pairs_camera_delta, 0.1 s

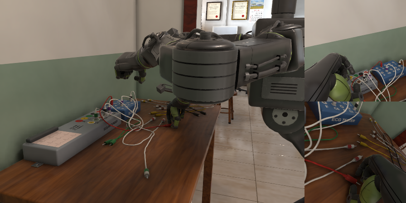R 77 103 1022, -10 97 21, -23 -23 95, 13, tips 18 27 106, 17 67 108, 6 43 74, -10 40 66, -21 39 59. L -70 -76 843, -8 61 79, 85 45 -26, 12, tips 17 -27 106, 17 -66 108, 6 -43 74, -10 -40 66, -21 -39 60. Base. Camera 333, 1 -97 -23

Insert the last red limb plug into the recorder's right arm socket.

R: position x=+1 y=+3 z=+1 thumb thumb_x=+0 thumb_y=+0 thumb_z=+0 index index_x=+0 index_y=+0 index_z=+0 middle middle_x=+0 middle_y=+0 middle_z=+0 ring ring_x=+0 ring_y=+0 ring_z=+0 little little_x=+0 little_y=+0 little_z=-1 | L: position x=+0 y=+0 z=+0 grip=+1 thumb thumb_x=+0 thumb_y=+0 thumb_z=+0 index index_x=+0 index_y=+0 index_z=+0 middle middle_x=+0 middle_y=+0 middle_z=+0 ring ring_x=+0 ring_y=+0 ring_z=+0 little little_x=-1 little_y=+0 little_z=+0 | base forward=+0 left=+0 turn_left=+0.0
